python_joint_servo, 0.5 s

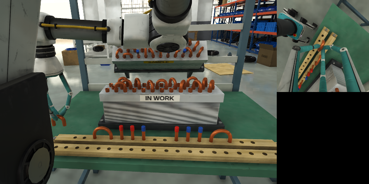R joints 61 6 -90 107 60 -95 97, 398 154 118, 0 1 -100, 100 4 0, 9, tips 0 -19 200, 5 4 199, -6 4 199. Torso joints 443. Base. Camera -121 -179 405, 93 9 -36, 8 -100 -3
arm.servo_j([1.058, 0.111, -1.567, 1.866, 1.054, -1.661, 1.692])
arm.gripper.move(0.009)
arm.move_thumb(0.000, -0.019, 0.200)
arm.move_index(0.005, 0.004, 0.199)
arm.move_middle(-0.006, 0.004, 0.199)
torso.move(0.443)
base.move(0.000, 0.000, 0.000)

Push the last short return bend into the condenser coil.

arm.servo_j([1.231, 0.199, -1.455, 1.870, 1.259, -1.707, 1.188])
arm.gripper.move(0.000)
arm.move_thumb(0.000, -0.015, 0.199)
arm.move_index(0.003, 0.002, 0.199)
arm.move_middle(-0.004, 0.002, 0.199)
